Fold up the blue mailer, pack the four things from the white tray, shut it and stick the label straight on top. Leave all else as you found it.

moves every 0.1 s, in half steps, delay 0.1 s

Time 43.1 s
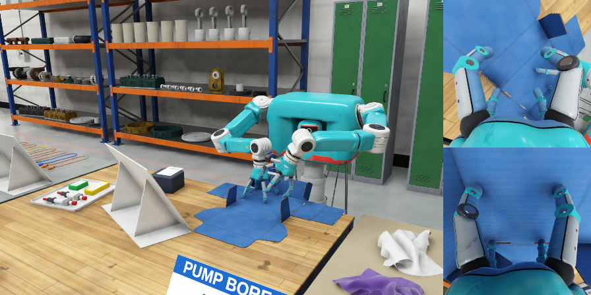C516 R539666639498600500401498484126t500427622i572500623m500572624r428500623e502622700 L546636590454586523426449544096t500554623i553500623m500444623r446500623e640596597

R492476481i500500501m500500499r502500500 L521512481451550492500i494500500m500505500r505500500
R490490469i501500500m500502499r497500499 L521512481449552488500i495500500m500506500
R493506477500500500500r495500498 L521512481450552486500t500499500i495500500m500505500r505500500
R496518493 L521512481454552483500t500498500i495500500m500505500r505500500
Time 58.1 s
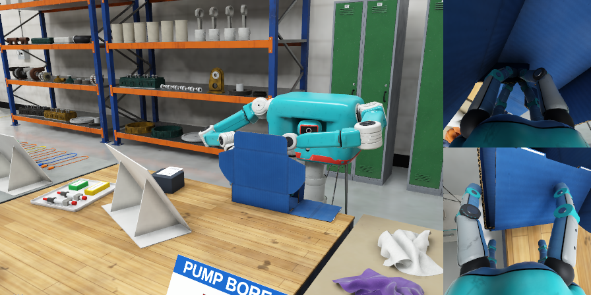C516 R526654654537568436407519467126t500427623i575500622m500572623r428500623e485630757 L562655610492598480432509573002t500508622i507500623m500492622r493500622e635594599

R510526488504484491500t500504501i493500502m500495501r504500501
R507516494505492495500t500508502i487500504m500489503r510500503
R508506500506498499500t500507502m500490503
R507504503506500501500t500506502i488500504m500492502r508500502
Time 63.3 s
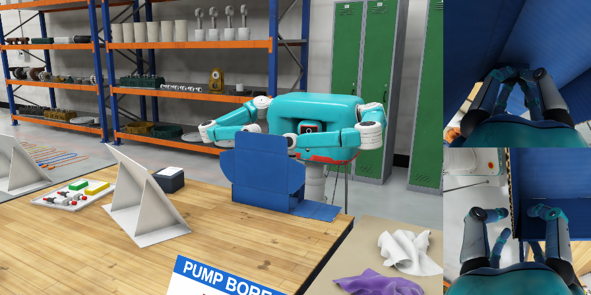C516 R532657664500600500402500481038t500473621i529500622m500523620r476500620e486615718 L562655610492598481432509573002t500508622i507500623m500492622r493500622e635594599

Rt500503499i489500497m500495499r504500499
Rt500503499i489500496m500496498r504500498
Rt500503499i489500496m500496498r504500498
Rt500503499i489500496m500496498r504500498
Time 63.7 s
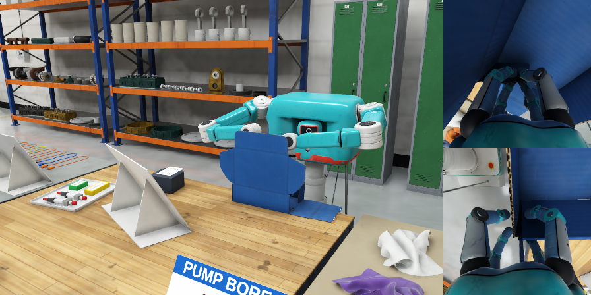C516 R532656664500600500402500481029t500476620i525500621m500519619r481500618e485614718 L562655610492598481432509573002t500508622i507500623m500492622r493500622e635594599

Rt500503499i489500496m500495498r504500499
Rt500503499i489500495m500495498r504500499
Rt500503499i489500495m500494498r504500499
Rt500511497i481500492m500485494r512500496
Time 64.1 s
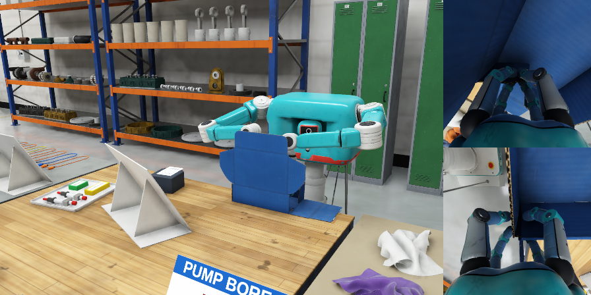C516 R532657664500600500402500481024t500479619i521500619m500517618r486500617e485614718 L562655610492598481432509573002t500508622i507500623m500492622r493500622e635594599

R500494500t500511497i481500492m500484494r512500496
R500488500t500511496i481500491m500484492r511500495
R502488498t500509497i484500492m500483491r510500495
R500492498i483500491m500482490 L504522499
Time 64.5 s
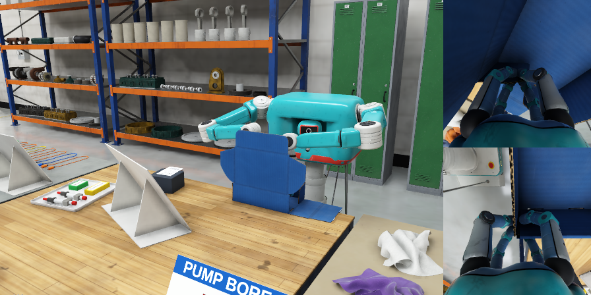C516 R532656664500600500402500481011t500489617i514500618m500513618r493500615e485614718 L562655610492598481432509573002t500508622i507500623m500492622r493500622e635594599

Rt500506497i480500488m500479487r512500493
Rt500506497i478500486m500478485r513500491
Rt500506496i477501484m500477483r514501490
Rt500506496i476501483m500476482r515501489
Rt500506496i475501482m500475481r516501488
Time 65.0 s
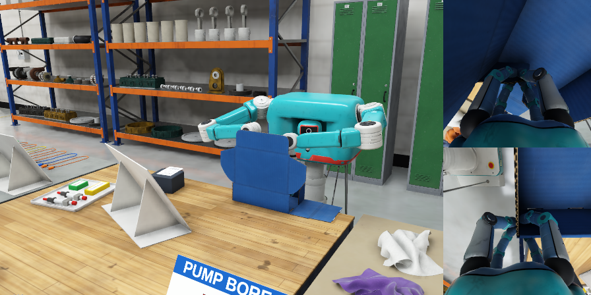C516 R532655664500600500402500481008t500492616i513500619m500512619r493500616e485613718 L562655610492598481432509573002t500508622i507500623m500492622r493500622e635594599

Rt500509494m500476483 L504514499
Rm500475482r517500487 L504502499t500478483i467500470m500533471r531500472
Rt500509494 L502498500t500490493i483500489m500517489r516500489
Rt500503498i482500488m500482488r510500493 Lt500501500i501500500m500499500r499500500
Rt500502498i483500489m500483489r509500494 Lt500502500i502500500m500498500r498500500
